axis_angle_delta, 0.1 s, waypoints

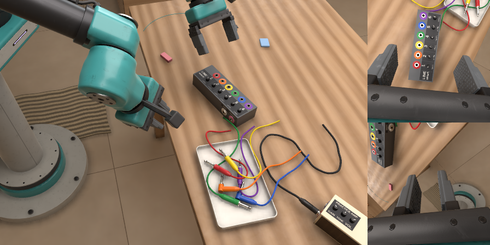R 761 -207 170, 31 38 -87, -10 -90 -43, 29. L 838 62 177, 53 -43 -73, -64 -77 0, 88. Camera 928 -645 749, -14 60 -79, 96 27 3

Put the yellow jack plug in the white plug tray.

done
